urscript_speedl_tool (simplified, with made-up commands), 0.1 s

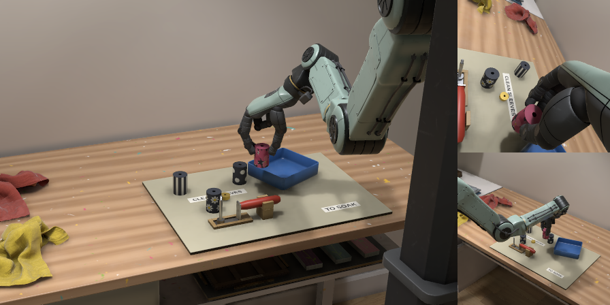R 103 790 1725, 0 100 -1, -96 0 27, 29, tips 21 32 149, 32 80 150, 8 81 149, -13 51 67. Base. Camera 933, 1 42 91, 100 -2 0

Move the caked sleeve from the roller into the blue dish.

speedl(in_tool([-0.187, -0.037, 0.026, 0.01, 0.01, 0.69]), a=5)
rq_move(223)
set_thumb([0.000, 0.000, 0.000])
set_index([0.000, 0.000, 0.000])
set_middle([0.000, 0.000, 0.000])
set_ring([0.000, 0.000, 0.000])
set_base([0.000, 0.000, 0.00])
